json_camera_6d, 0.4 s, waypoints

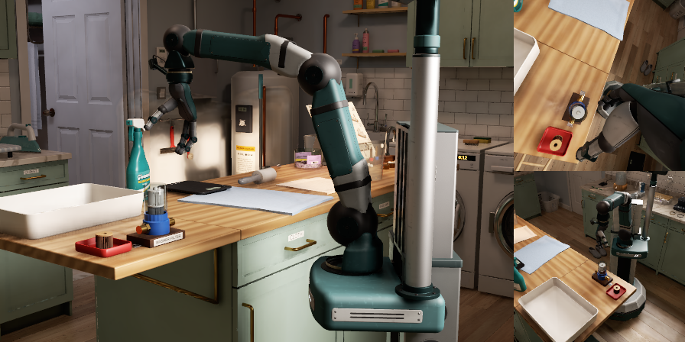R -225 -82 1658, -51 83 -20, 67 54 51, 88, tips 15 -5 124, 21 98 125, 4 98 125. Base. Camera 425, 0 -99 -15
{"arm": {"position": [-0.225, -0.082, 1.658], "rotation": [-0.531, -0.130, 0.837, 0.673, 0.535, 0.510], "gripper": 0.088, "thumb": [0.015, -0.005, 0.124], "index": [0.021, 0.098, 0.125], "middle": [0.004, 0.098, 0.125]}, "base": [0.000, 0.000, 0.000]}

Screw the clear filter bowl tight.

{"arm": {"position": [-0.221, -0.088, 1.656], "rotation": [-0.533, -0.127, 0.837, 0.675, 0.533, 0.510], "gripper": 0.088, "thumb": [0.015, -0.005, 0.124], "index": [0.021, 0.099, 0.125], "middle": [0.005, 0.098, 0.125]}, "base": [0.000, 0.000, 0.000]}
